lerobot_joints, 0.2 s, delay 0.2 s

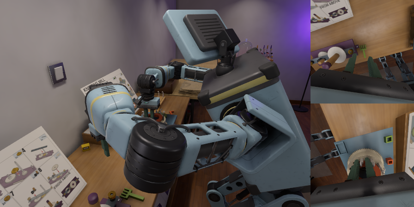R joints 124 20 -88 100 -84 93 -9, 469 -39 143, -3 0 -100, 100 0 -3, 18. L joints 150 57 -110 107 -73 91 17, 484 310 211, -1 -1 -100, -49 -87 1, 34. Torso joints 361. Base. Camera 168 761 620, 29 -86 -41, -95 -30 -4
{"right_j1.pos": 124.0, "right_j2.pos": 19.9, "right_j3.pos": -87.7, "right_j4.pos": 100.1, "right_j5.pos": -84.2, "right_j6.pos": 92.9, "right_j7.pos": -9.3, "right_grip.pos": 16, "left_j1.pos": 149.9, "left_j2.pos": 57.0, "left_j3.pos": -109.5, "left_j4.pos": 106.7, "left_j5.pos": -72.8, "left_j6.pos": 91.1, "left_j7.pos": 17.5, "left_grip.pos": 31, "t1.pos": 361.4, "forward.pos": 0.0, "left.pos": 0.0, "turn_left.pos": 0.0}

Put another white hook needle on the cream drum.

{"right_j1.pos": 126.1, "right_j2.pos": 20.3, "right_j3.pos": -85.9, "right_j4.pos": 99.6, "right_j5.pos": -81.7, "right_j6.pos": 95.2, "right_j7.pos": -9.3, "right_grip.pos": 16, "left_j1.pos": 149.9, "left_j2.pos": 57.1, "left_j3.pos": -109.5, "left_j4.pos": 106.7, "left_j5.pos": -72.8, "left_j6.pos": 91.1, "left_j7.pos": 17.5, "left_grip.pos": 31, "t1.pos": 361.5, "forward.pos": -0.2, "left.pos": 0.1, "turn_left.pos": 0.0}
